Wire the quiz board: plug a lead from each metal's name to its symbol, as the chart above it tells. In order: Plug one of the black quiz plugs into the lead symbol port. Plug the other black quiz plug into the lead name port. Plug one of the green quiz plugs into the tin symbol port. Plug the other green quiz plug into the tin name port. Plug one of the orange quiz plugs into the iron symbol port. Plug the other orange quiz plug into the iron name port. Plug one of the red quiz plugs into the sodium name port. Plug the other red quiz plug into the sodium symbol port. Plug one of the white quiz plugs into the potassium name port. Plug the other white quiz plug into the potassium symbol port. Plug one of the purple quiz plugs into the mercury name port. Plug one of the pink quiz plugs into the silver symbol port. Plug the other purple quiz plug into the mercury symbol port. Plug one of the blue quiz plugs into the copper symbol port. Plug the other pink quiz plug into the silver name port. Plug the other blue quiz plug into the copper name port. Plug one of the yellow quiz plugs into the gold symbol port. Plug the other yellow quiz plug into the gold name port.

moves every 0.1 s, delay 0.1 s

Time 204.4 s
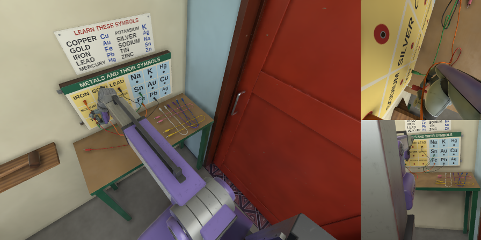C548 R373668402410541487538591519000t517536605i519557604m507532572r492529565l482530558e424623380

R497498506499501499500r500500498
R498498504m500500498
R498499504l501500500
hold
R500499501
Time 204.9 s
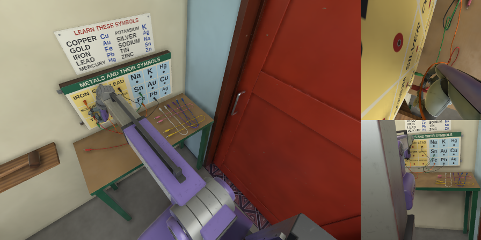C548 R371668405410542488539590518000t518536605i520557603m507532570r492529564l483531557e422622383

hold
hold
hold
R500499500500503500500t501509495i501492495
R500498500500506500500t501511494i501490494
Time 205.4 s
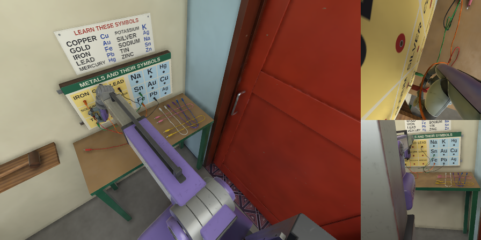C548 R371668405410542488539590517000t518536605i520557603m507532570r492529564l483531557e422622382

hold
R500498500500503500500t501511493
R500499502
R499499503
R498500504t502512492i502490493
